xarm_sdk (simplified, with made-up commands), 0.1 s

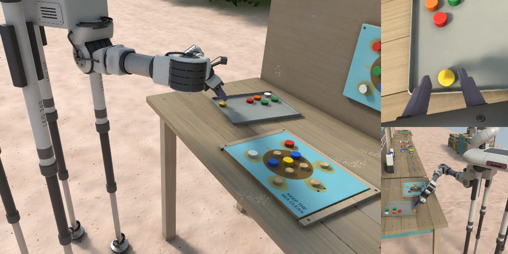R 573 350 54, 41 44 -80, 73 -69 0, 42. Base. Camera 866 -817 570, -30 82 -49, 93 35 3
arm.set_servo_cartesian([573.5, 350.5, 54.1, -179.8, -37.1, 46.4])
arm.set_gripper_position(324)
base.move(0.0, 0.0, 0.0)

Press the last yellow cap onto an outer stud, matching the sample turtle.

arm.set_servo_cartesian([576.4, 353.4, 50.1, -179.8, -37.1, 46.4])
